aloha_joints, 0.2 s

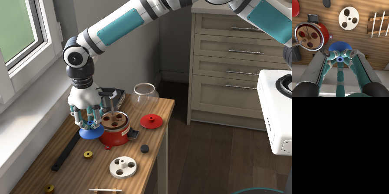R joints -9 45 76 0 59 -25, 695 104 152, -1 0 -100, 83 56 -1, 13, tips 0 -15 146, 13 -5 146, 8 11 146, -8 12 146, -14 -5 146. Torso joints 654. Base. Camera 384 862 801, 14 -81 -57, -99 -14 -4
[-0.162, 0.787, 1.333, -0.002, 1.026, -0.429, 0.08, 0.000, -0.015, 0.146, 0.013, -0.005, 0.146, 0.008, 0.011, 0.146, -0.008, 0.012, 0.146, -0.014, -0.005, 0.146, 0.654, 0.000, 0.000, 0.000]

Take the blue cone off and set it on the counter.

[-0.208, 0.881, 1.265, 0.001, 0.996, -0.386, 0.00, 0.000, 0.004, 0.134, -0.011, 0.005, 0.128, -0.006, -0.010, 0.129, 0.006, -0.012, 0.127, 0.013, 0.003, 0.126, 0.654, 0.000, 0.000, 0.000]
